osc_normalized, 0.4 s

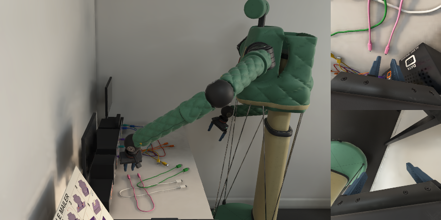R 246 -225 -5, 33 -15 -93, 68 -65 35, 110. L 731 525 61, 17 -41 -90, 92 40 0, 28. Base. Camera 414 2043 889, 9 -95 -31, -99 -10 4

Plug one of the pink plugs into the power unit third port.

[0.002, 0.001, 0.000, 0.000, 0.000, 0.000, -1.00, 0.005, -0.010, -0.215, 0.011, 0.004, 0.000, 0.50, 0.000, 0.000, 0.000]
